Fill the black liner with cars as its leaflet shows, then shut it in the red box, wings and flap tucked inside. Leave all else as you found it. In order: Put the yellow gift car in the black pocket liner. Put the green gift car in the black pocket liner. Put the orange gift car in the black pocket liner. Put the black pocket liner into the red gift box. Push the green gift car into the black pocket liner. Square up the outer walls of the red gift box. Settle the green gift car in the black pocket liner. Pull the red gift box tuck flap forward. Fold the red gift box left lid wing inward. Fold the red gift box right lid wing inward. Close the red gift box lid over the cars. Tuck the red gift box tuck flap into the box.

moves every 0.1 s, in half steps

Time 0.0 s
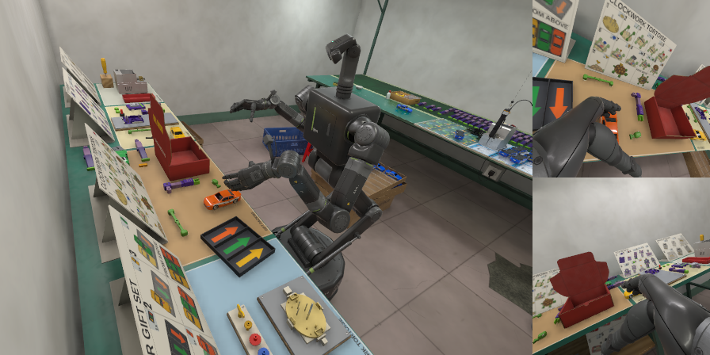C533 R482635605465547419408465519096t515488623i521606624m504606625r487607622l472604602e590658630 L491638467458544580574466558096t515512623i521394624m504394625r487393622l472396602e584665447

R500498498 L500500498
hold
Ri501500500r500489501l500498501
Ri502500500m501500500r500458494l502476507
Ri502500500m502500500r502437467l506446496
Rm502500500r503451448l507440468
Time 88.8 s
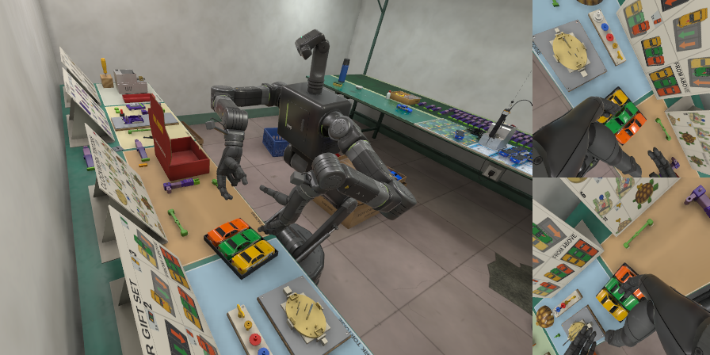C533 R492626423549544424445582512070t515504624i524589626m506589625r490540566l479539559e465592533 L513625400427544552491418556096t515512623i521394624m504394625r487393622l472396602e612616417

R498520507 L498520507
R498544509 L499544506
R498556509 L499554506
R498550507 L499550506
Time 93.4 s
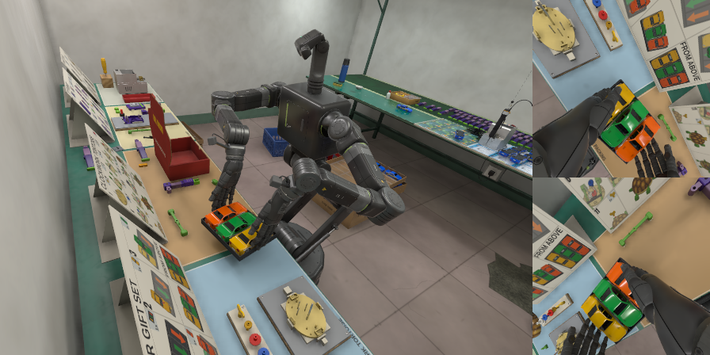C533 R492637424547546425443581514031t555604574i527644596m504657598r482648593l460623585e466598532 L503635412427547550488419558032t555396575i527356596m504342596r481351591l460378586e608623418

R482432545r502492509e466472539 L461434559505504505500i499502502m502511513r502510511l499498495
R473450560495500495500i500498502m501491510r502491509 L452452575m502510511r502511512l499497495
R465468574495502495500r502491510 L444472590505506505500m501510512r501510511l500499500
R461480584495502495500i500497503m501491510 L436484602506508507500i499501502m501511512l500499501
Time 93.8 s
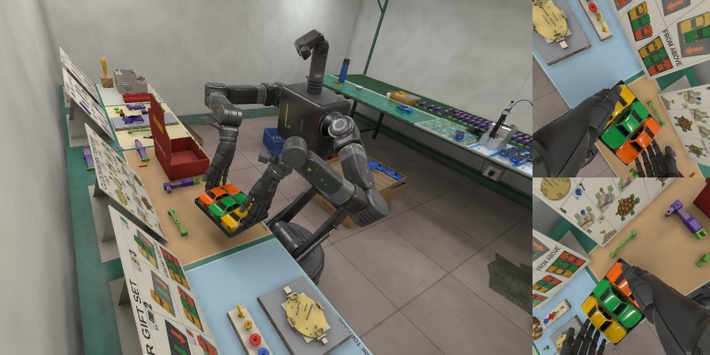C533 R483629438545547424444581516031t555604574i527643597m504656599r482647594l460623585e457593544 L495628426429547552488419558030t555396575i527358597m504344598r483352594l460375581e595625416

R458488588495502495500m501490511r502489512e455506587 L434490609506508507500m501511512
R458490590493502496500r501491510e459506594 L434492609506508507500r500510511l501502503
R460490590m501489511r501491510e466508597 L434492609506508507500i500499499m501513513
R460492588493500496500m501489512r501490511l500499501e472512597 L434494609506508507500m501513514r501510511l500502502
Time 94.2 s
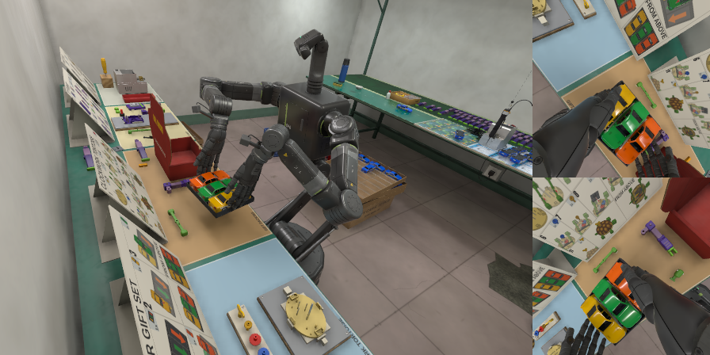C533 R471629459543547423444581518030t555604574i527643597m504655599r482647595l460622585e448593564 L482627446430547554491420559030t555396575i527358598m504344599r482353594l460377585e577629418

R459490586493502496500e480512595 L436492608506508507500m501514514r501511512
R459490586m501488512r502489512e486512602 L436494608508508506500i500499499
R460490588492500494500m501488513r502488512l500499501 L434492609508508506500m501515514r501512513
R460492588492502494500i499499502 L434494611508508506500m501515514r501513513
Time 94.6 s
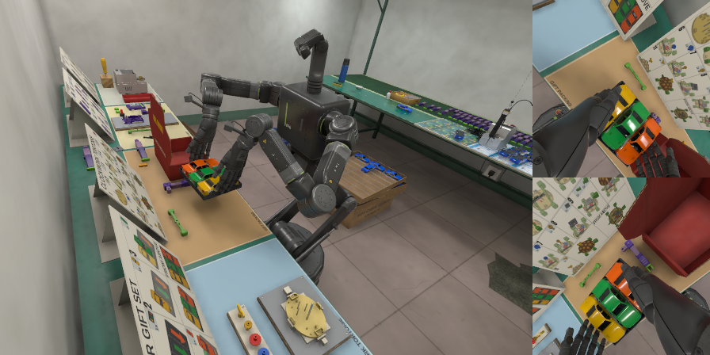C533 R459628479540547422445581521030t555604574i527643597m505655600r482646596l460622586e444594586 L470627465433548556492420559030t555396575i527356597m504345600r482354596l460377585e557630423

R459492586493502496500m501487513r501488512 L434492611m501515514r501513513
R461492584493500496500i499499501m501489511 L436492610508508508500m501515514
R460490582490500494500r501488512e519508594 L436492610508508508500m501515514
R460490582490502494500m500487512r501487513 L436492608508508508500m501515515r501513513
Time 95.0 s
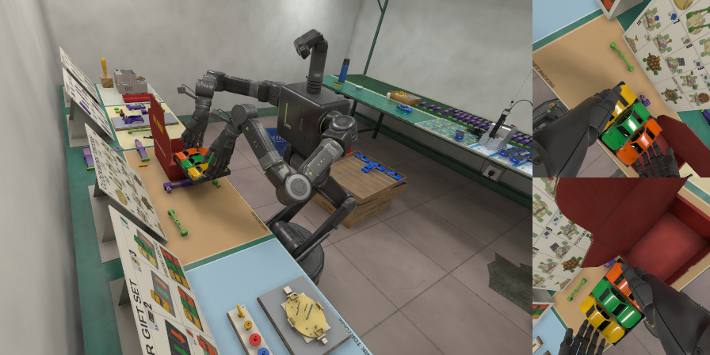C533 R447628499537548420445581523030t555604574i526643598m505655600r482646596l460622586e447596607 L457627485435548558494420560030t555396575i527356597m504346601r482354596l460377585e539629434

R461490584491502496500m500487513l500500501 L436492610508508508500
R462492581493500496500m500486513 L438494610e436492565
R460492580490500494500i501500500r502487513l500501499 L438492610510508508500
R460492580490502494500m501486514 L438492608510508508500
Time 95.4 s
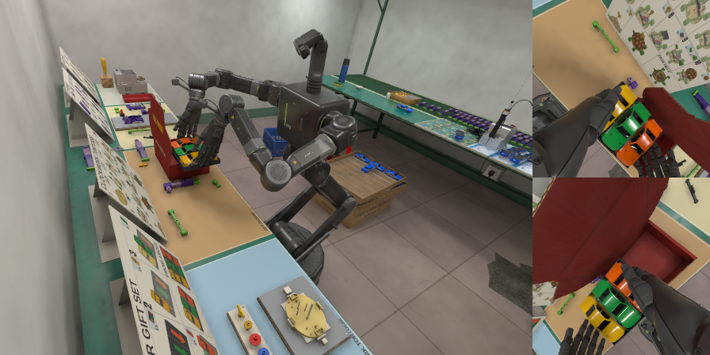C533 R435628520534548419446581525029t555604574i526643598m504654601r482646596l460622586e454597625 L445626505437548561496420560030t555396575i527356597m505346602r482355597l460377585e524625447

R461492577491502496500r502486513 L440492607510508508500e448484572
R462490573491502496500m501486514 L443492604510508508500e453462559
R472492556 L453490587m501515514r500513512e464452538
R486492534i500501499r502486513 L467490566e475458525
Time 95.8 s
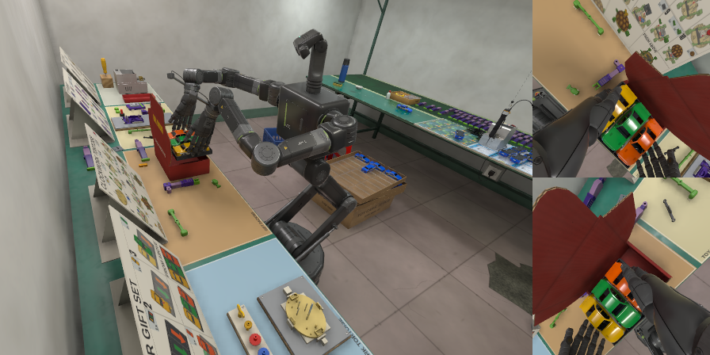C533 R425627537532548418447580526029t555604574i527643597m504654601r482645597l460623585e461597637 L434626522439549562498420560030t555396575i527356597m505347602r482355597l460377585e514617458

R498492511491498496500m501486514 L480492544510504508500r500514512e487472513
R509492494 L491492529e495484505
Rm501485514 Le499496502
Rm501486513 Lr501514513
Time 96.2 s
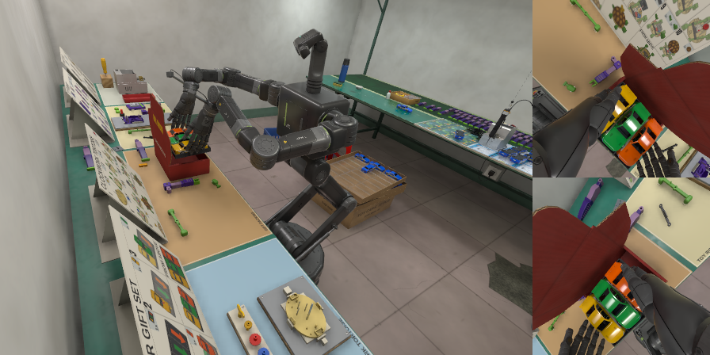C533 R423627539531548418446580527030t555604574i527644597m505654602r483645597l460623585e463597639 L433626524439548562498420560030t555396575i527356597m504347602r482356597l460377585e513611459

R515494484r501486514
R515494484m500486513
hold
Rm500486513r501487513
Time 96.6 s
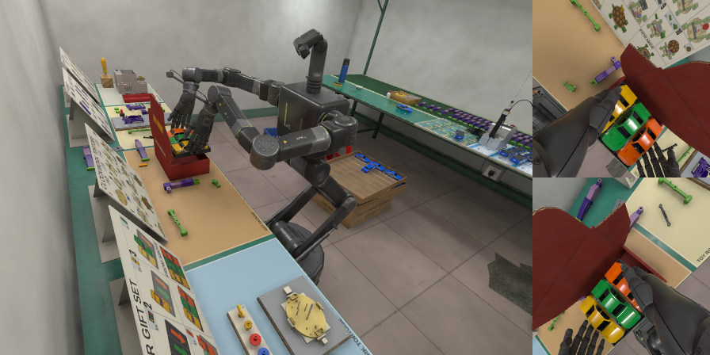C533 R423627539531548418446580527030t555604574i527644597m504653602r482645598l460623585e463597639 L432626524439548563498420560030t555396575i527356597m505347602r483355597l460377585e513611459

Rr501488512 Lr500514513
R514500480490496494500 L494496516510504506500
R507510480486496491500r502487512 L489500515507504504500m500515513e497498505
R501522479481498490500 L484504512505504503500e497486503
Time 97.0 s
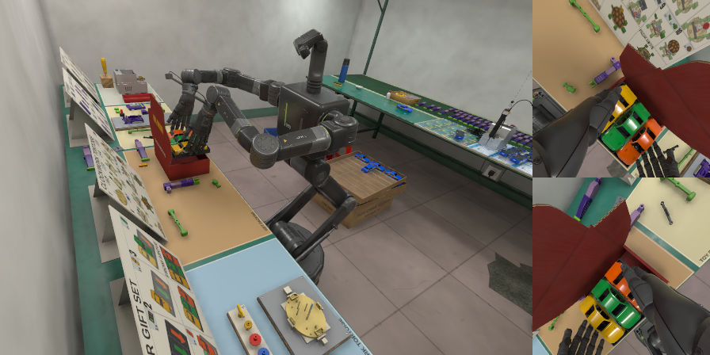C533 R422629539532546417448582525030t555604574i527644597m504654602r482645597l460623585e463597638 L431627524440550562498421561029t555396575i527356597m504347602r482356598l460377585e512610459

R497532478479498489500r502488512 L480508511503504503500e495480505
R498536476479498489500r502486512 L479512513503504503500r501513513e494482508
R500538475481498488500m501485513 L479512515505502503500e493486512
R505538478483498490500 L484512518505502503500m501514513e492492516
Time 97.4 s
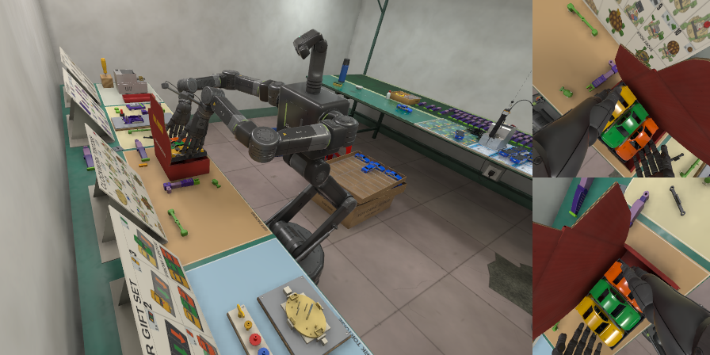C533 R418639538534538414452586519029t555604574i527644597m504653602r482645597l460623585e462600638 L427631523441555559495424565029t555396575i527356597m504348603r482355598l460377585e511604460

R510534481484496494500 L488512526505504503500r501512512e492494518
R514530482m501485514r502485513 L491512529505504503500r501513512e492496518
R514522482m501486514 L493510529m500513513e492494516
R516514480494498499500 L493508529507502504500m500513512r500514513e494496516
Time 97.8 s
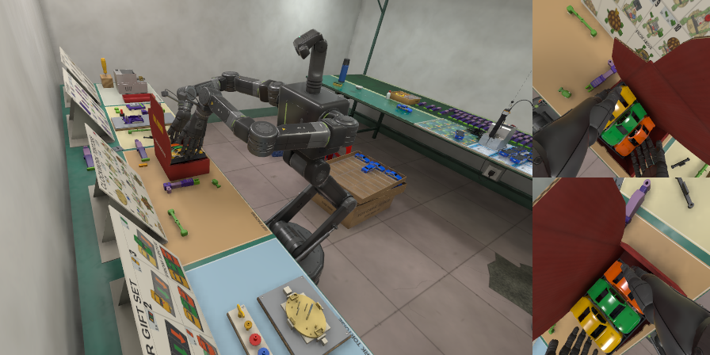C533 R418647538534536413453586517029t555604574i527644596m504653602r482644598l460623585e463602638 L426634524443558557494427568029t555396575i527356597m505347603r483356598l460377585e510600463

R517508477503498503500r503485513 L491504531r499512511e496498515
R517504477510498508500i500499501 L489506531e496502515
R515504476513496509500 L488506534e494502518
R515504478508496508500r503486513 L491510531m499512511e495508514
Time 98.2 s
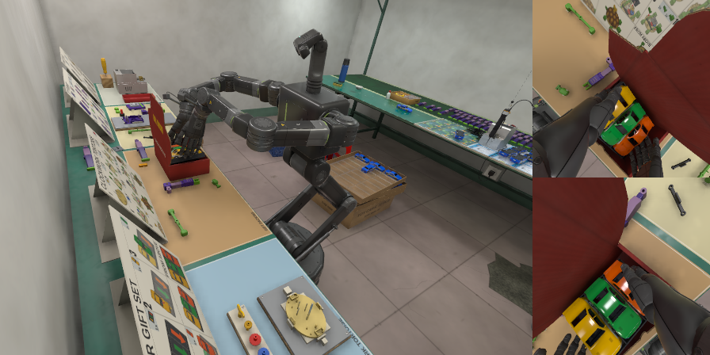C533 R418651538531549419447580528030t555604574i527645595m504652603r482643599l460623585e461602636 L424635527443559557493428569030t555396575i527356597m505347602r483355597l460377585e508597466

R515502478i499498502m502487512r503486513 L495512524e499514504
R515500478i499498503 L498514519
R516498480i500497503m502488511r503488512 L498512519
R512492483488498495500r503489511 L498510519
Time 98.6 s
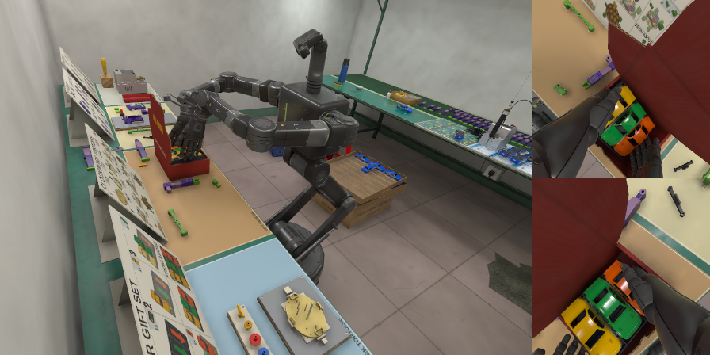C533 R418654538530551419446579529029t555604574i527644596m504652604r482644599l460623585e461603636 L424638527443560556493428569030t555396575i527356597m504347602r482355597l460377585e508598466

R507484486481502490500i500497503m502488510 L498504519
R503484489479504491500m502489510 L501498514
R502490493486504495500i500497504r503489510 L508496506
R502494493m502489510 L510496500
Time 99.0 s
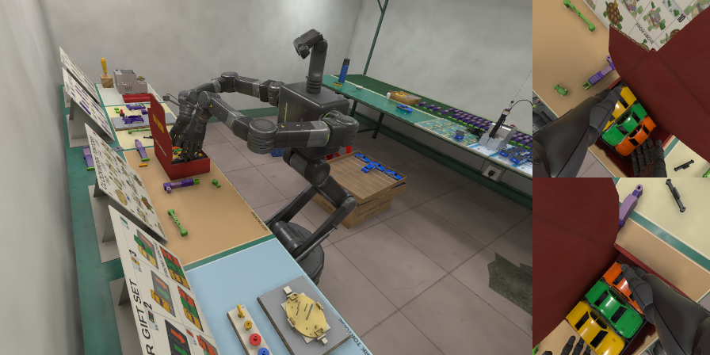C533 R417653539528545415450582526028t555604574i527642598m505651604r483644599l460623585e462603637 L425639526443559557494427568028t555396575i527356597m504350605r482358601l460377585e509599465

R503496495i500499502 L509496496m500511511
R503496495m501491508r502490509 L508496492512502505500r500509508
Ri500500499m500491508r501491508 L511494487512502505500m500508507r501508507
Ri500501498m499492507r500492508 L513490485510502506500m500503503e513502470
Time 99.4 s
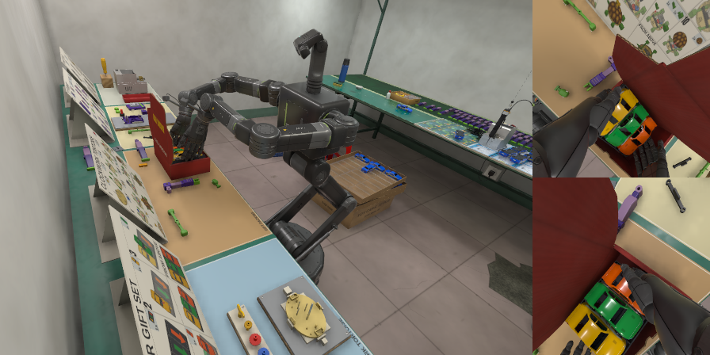C533 R416654539528544415450582526027t555604574i527641599m507650606r485643600l460623585e462603637 L427638524442555560496424565025t555396575i527356597m504357612r482365608l460377585e511600460

Rm499493506 L509480486508502506500m501500500r501504502e514490472
Ri500502498m498494506r499493507 L503468489508500506500m501498498r501500500e508476482
Rm498494505r498493507 L499460494507500504500m500493493r500494495e504472491
Rm498495504 L489456505507500504500m500493493r500491492e499476504
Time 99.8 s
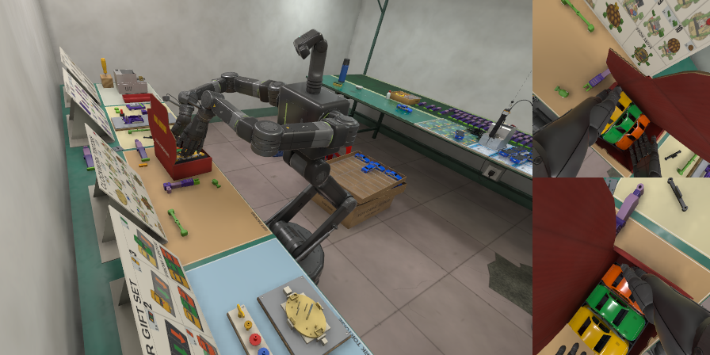C533 R417653539529543415450583525027t555604574i526643598m506649606r484643600l460623585e462603637 L427631522440550563499421561027t555396575i527356597m504352608r483364606l460377585e513596456

R504494499498500499500m498496503r498494506 L480458521507500504500m500493493r500491491e491468523
Ri500501499m498496504 L474468537m500496496r500493493e480466546
Ri501501498m498497503r498494506l500499501 L469486551e474480564
L470498553e475496568
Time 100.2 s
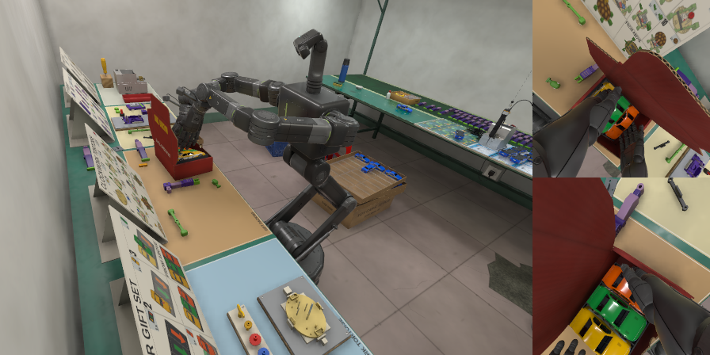C533 R417653539529543414450583525027t555604574i526642599m505650606r483644599l460624584e462603638 L420627531440548564500420560030t555396575i527356597m504346602r483355598l460377585e509590464

Rm498499501r498494505 L475500543e481502558
Rm498499501r498495505l500498502 L486498526e491502537
Ri502504496m498499501r498495505 L495498512
Ri502504495m498500500l501498502
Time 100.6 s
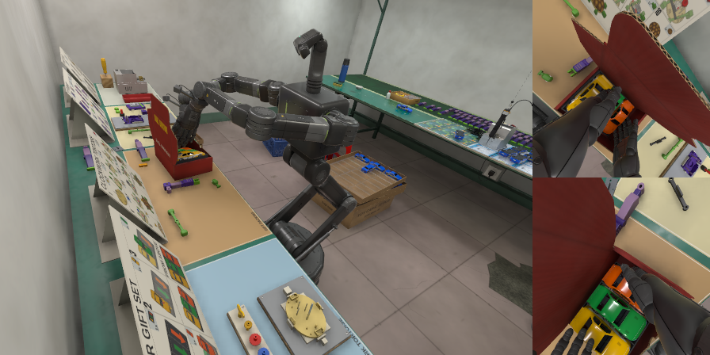C533 R417653539529543414450583524028t555604574i526643597m504651605r483644598l460623584e462603637 L417627536440547564500420559030t555396575i527356597m504346602r482355598l460377585e507590472

Ri502504496r498495505
Rm499501499l501498503
Ri502502497
Rm500502498
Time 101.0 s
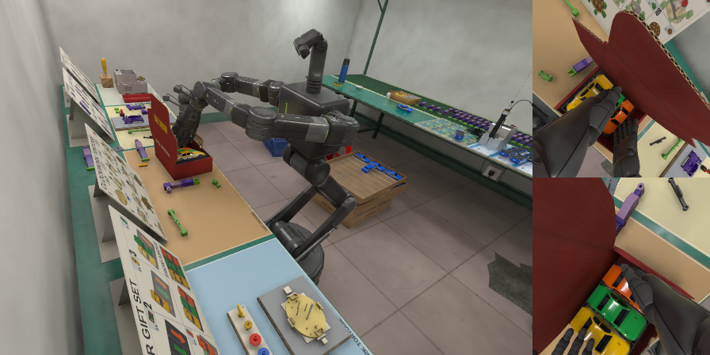C533 R417653539529543414450583524029t555604574i528645595m503651604r482644598l460623585e462603637 L417627536440547564500420559030t555396575i527356597m504346602r482355598l460377585e507590472

Ri499500500m501502498
Rm501502498r499496504
Ri499501498 L505496497
Rm501502498 L507496496
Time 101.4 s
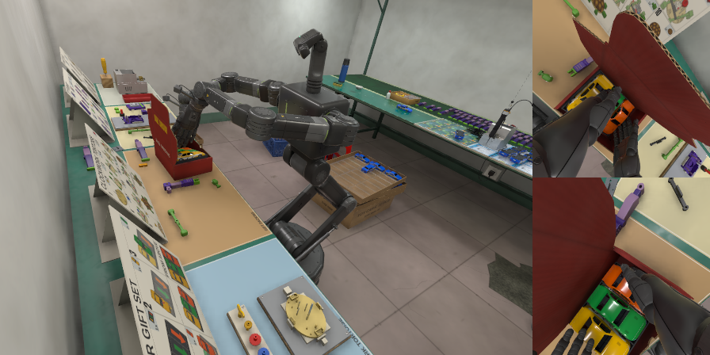C533 R417653539529543414450583524029t555604574i526644597m503652603r482644598l460623585e462603638 L417627536439547564500420559030t555396575i527356597m504346602r482355598l460377585e507590472

Rm502502498
Ri500501498m502502498
Ri500501498m502501498r499497503
L502498500
L502510508502496501500
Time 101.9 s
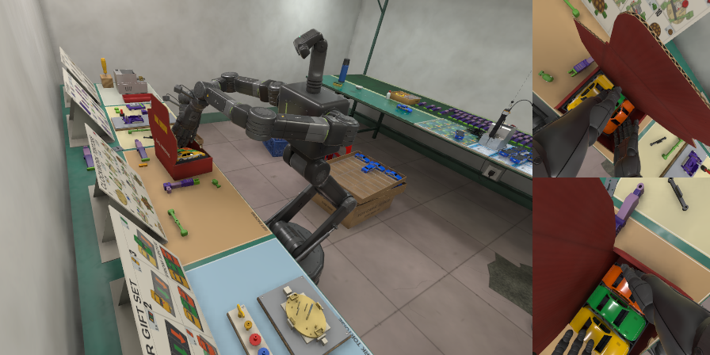C533 R417653539529542414450583524028t555604574i526641600m505652604r482643599l460623586e462603638 L417627536439547564500420559030t555396575i527356597m504346602r482355598l460377585e507590471

Rl500499501 L501524520502490501500
L502534524500488500500
Rm500503495r499498502 L502538518500492500500
R503498497502500501500m499503495 L504536507502496501500e499546506
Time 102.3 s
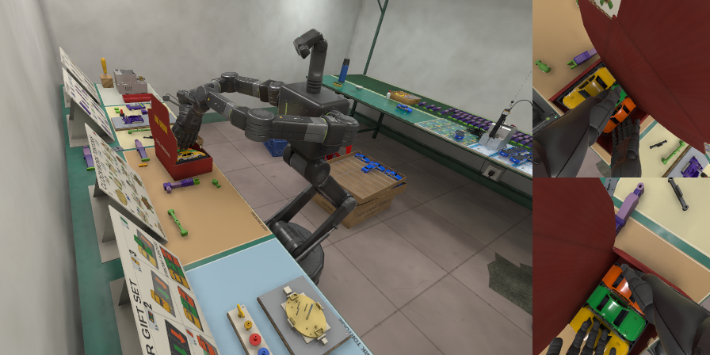C533 R417653539529542414450583524027t555604574i526641600m505652604r482643599l460622586e462603637 L417634540435547560496419559030t555396575i527356597m504346602r483355598l460377585e506594475

R505500497505500503500m499503494r500499502 L507528496505498505500e502568493
R505502497507500504500m499503494l501499500 L508522490507498504500e505566488
R507502494507500504500m500504492r500499501 L510520489507500504500m499501500e509554487
R505502497505500505500m500505492r500499501 L510518489508500506500m500500499e511550485
